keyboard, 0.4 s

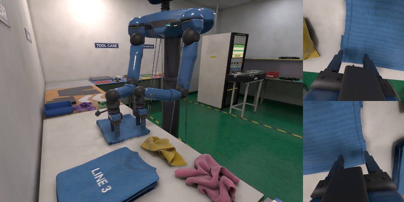R -219 446 825, 0 100 0, 50 0 -86, 64. L -74 446 911, 0 100 0, -50 0 87, 64. Base. Camera 1278, 0 29 96, 100 1 0

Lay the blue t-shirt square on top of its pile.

R> a2 f16 w8 i1 L> a4 f16 w7 i1 j1
